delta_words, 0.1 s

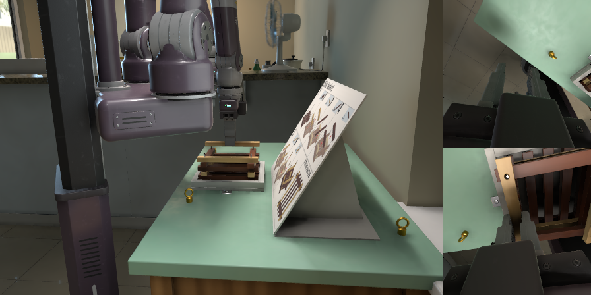R 20 244 1032, 0 100 0, -12 0 -99, 15. L -49 167 1293, -1 100 -1, 35 -1 -94, 36. Base. Camera 338, -1 25 97, 100 2 0

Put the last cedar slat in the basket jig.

R down 5 close 15 L right 0 tipaway 0 B500500500
